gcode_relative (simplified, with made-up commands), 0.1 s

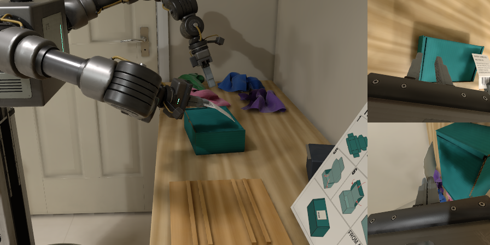R 581 -52 157, 85 44 -29, -31 -3 -95, 0. L 626 164 161, 32 -21 -92, 3 -97 23, 28. Base. Camera 483 -1281 538, 3 94 -34, 100 -3 -1

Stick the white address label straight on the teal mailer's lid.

T1 G91 G1 X0.8 Y14.7 Z-1.6 A0.0 B0.0 C0.0 S0.0
